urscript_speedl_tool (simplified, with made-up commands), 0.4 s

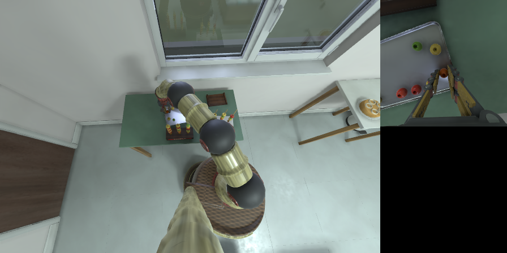R -193 1051 546, 0 100 1, -100 0 5, 23. Base. Camera 1082, 0 93 36, 100 0 0

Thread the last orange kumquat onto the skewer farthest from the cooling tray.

speedl(in_tool([-0.001, 0.000, -0.032, 0.00, 0.00, 0.00]), a=5)
rq_move(217)
set_base([0.000, 0.000, 0.000])
